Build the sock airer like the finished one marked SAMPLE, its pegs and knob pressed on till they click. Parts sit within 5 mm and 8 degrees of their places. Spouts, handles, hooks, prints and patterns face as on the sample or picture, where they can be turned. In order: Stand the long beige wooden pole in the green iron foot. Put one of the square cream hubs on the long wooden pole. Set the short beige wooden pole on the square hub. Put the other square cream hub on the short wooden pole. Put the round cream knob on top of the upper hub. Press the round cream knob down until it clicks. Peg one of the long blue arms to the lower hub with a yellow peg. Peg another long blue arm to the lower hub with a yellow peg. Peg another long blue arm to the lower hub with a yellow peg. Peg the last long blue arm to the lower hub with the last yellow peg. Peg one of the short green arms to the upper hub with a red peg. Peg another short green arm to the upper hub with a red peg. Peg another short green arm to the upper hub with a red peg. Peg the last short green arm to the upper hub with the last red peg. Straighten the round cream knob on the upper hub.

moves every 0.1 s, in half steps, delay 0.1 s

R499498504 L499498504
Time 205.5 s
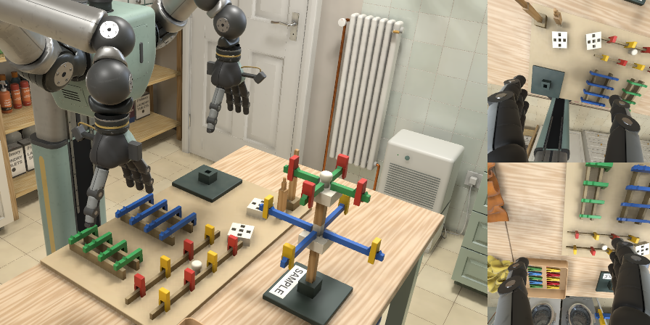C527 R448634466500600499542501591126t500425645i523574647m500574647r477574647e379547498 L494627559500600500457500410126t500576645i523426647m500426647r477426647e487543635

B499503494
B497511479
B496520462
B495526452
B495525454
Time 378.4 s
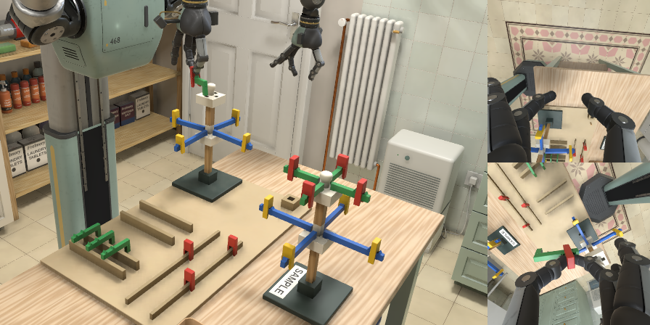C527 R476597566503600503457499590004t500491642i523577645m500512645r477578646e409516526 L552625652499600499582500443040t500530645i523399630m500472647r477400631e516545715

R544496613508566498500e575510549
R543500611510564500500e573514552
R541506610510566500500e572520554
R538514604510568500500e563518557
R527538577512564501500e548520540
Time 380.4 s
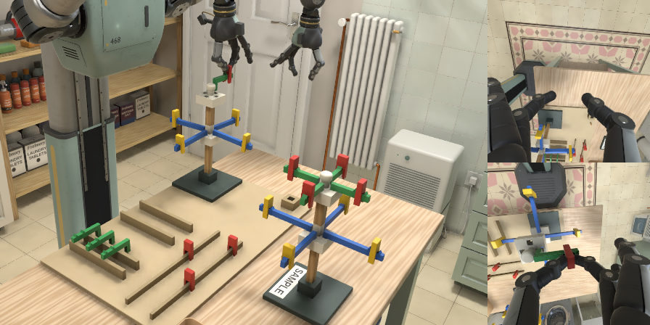C527 R494610608509599512557485581004t500491642i523577645m500512645r477578646e438526544 L552625652499600499582500443040t500530645i523399630m500472647r477400631e516545715

R497504498
R497504498
R496504499
R496504499
R496506499
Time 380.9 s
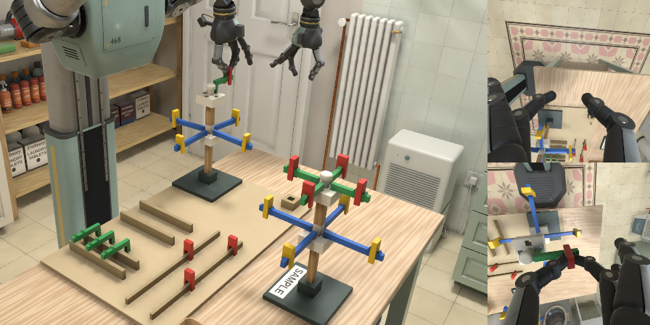C527 R494611608509599513556484581004t500491642i523577645m500512645r477578646e439527543 L552625652499600499582500443040t500530645i523399630m500472647r477400631e516545715

R496508499
hold
hold
hold
R497498498504500498500 L492498483497492505500t500504500m500496500
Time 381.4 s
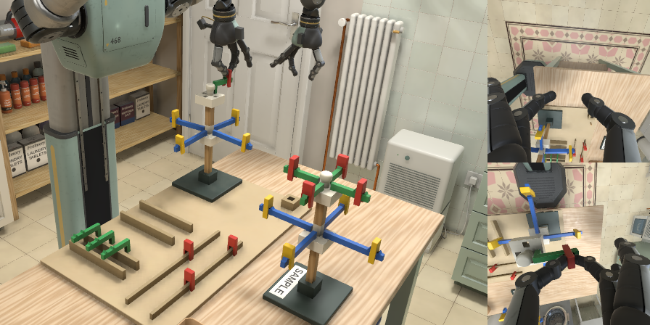C527 R494613608509599513556485581004t500491642i523577645m500513645r477578646e439528543 L552625652499600499582500443040t500530645i523399630m500472647r477400631e516545715

R495498497507500497500 L488498465493484510500t500507500m500493500
R495496494508500498500 L484496438488472518500t500510500m500490500
R495496494507500500500 L480496416482460526500t500512500m500488500
L476496401482452534500t500510500
L471496390482446541500
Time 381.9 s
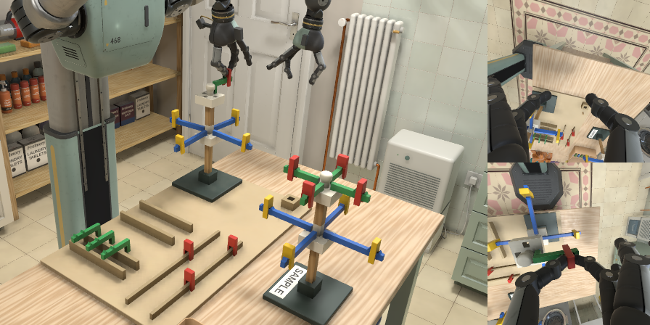C527 R493612607510598517556480580004t500491642i523577645m500513645r477578646e438529538 L549625640487599489592508461057t500538645i523399630m500463647r477400631e519545709

L467492388485448548500e527522446
L462486385489448555500
L458478387495454560500
R497500498501500498500 L455474392501460566500
L453472398509466569500
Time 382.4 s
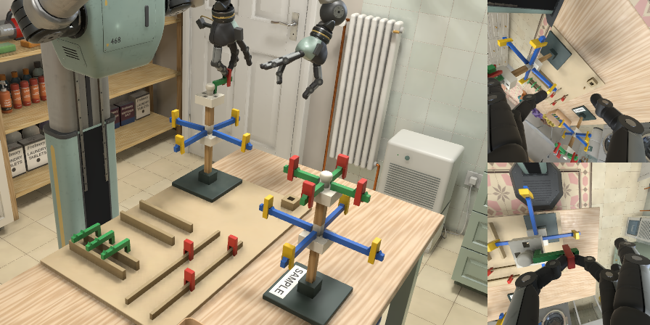C527 R493612607510598518556480580004t500491642i523577645m500513645r477578646e438529538 L539621606450579464583555507069t500544645i523399630m500458647r477400631e528554690

L451472406515472571500
L449468419525480573500e508518389
L449468436533492573500e495496376
L447468450539502570500e481492371
L452474467543510561500e484506392
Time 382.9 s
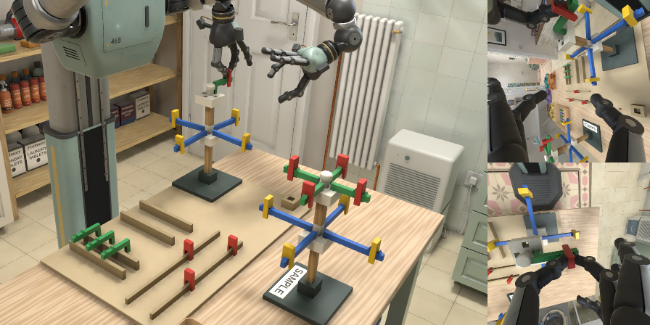C527 R494612607510598518556480580004t500491642i523577645m500513645r477578646e438529538 L527613585418545465534588534069t500545645i523399630m500458647r477400631e529558667

L465482491541518547500e485514427
L474490509535522534500e493520447
L478494514530522527500e496530471
L479496513524518521500e508540496
L482498509517512514500e511538512
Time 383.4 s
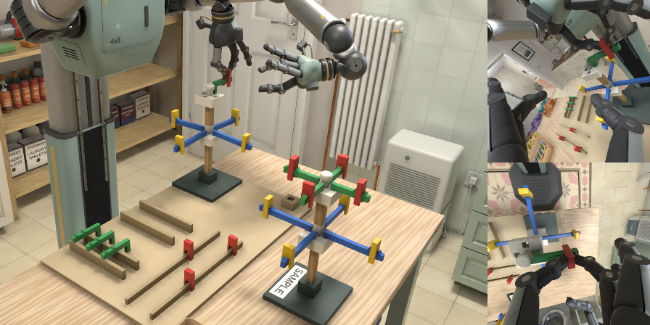C527 R493612607510598518556480580004t500491642i523577645m500513645r477578646e438529538 L518608583401514493506577564069t500545645i523399630m500458647r477400631e526563650

L483498508512508511500e510536517
L483498508512508511500e509540516
L482498505512508511500e509550518
L482496505512508511500e512566525
L483496508512508511500e507582532
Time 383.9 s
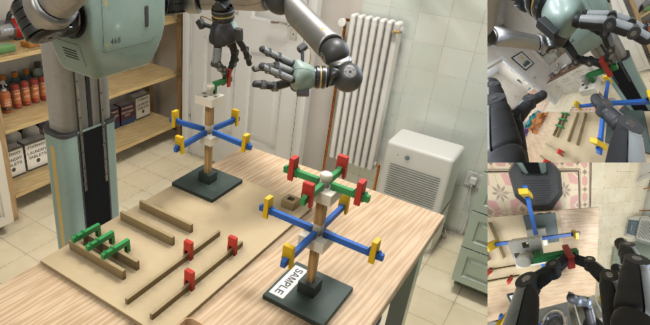C527 R493612607510598518556479580004t500491642i523577645m500513645r477578646e438529538 L514608585400505503505570571069t500545645i523399630m500458647r477400631e529571655

L467496509510506510500e505570532
L446496509507504505500e504530527
L432496507503502502500
L432494507
L442496507
